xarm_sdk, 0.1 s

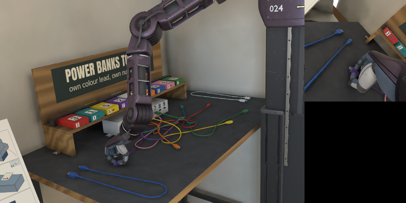R 381 -445 838, 1 0 -100, 11 -99 0, 3, tips 15 28 90, 15 48 91, 5 38 53, -8 34 48, -18 34 44. Base. Camera 1058 238 1322, -76 -58 -29, -59 81 -9
arm.set_servo_cartesian([380.5, -444.9, 838.3, -179.8, -0.4, 6.1])
arm.set_gripper_position(27)
arm.move_thumb(14.8, 27.9, 89.8)
arm.move_index(15.3, 48.5, 91.2)
arm.move_middle(5.4, 37.6, 52.6)
arm.move_ring(-7.9, 34.3, 48.2)
arm.move_little(-18.1, 34.5, 43.7)
base.move(0.0, 0.0, 0.0)

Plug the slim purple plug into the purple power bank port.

arm.set_servo_cartesian([380.6, -444.9, 849.1, -179.8, -0.4, 6.1])
arm.set_gripper_position(0)
arm.move_thumb(15.5, 36.9, 85.6)
arm.move_index(17.2, 39.5, 85.7)
arm.move_middle(5.4, 37.7, 52.4)
arm.move_ring(-7.9, 34.5, 48.1)
arm.move_little(-17.8, 34.6, 43.5)
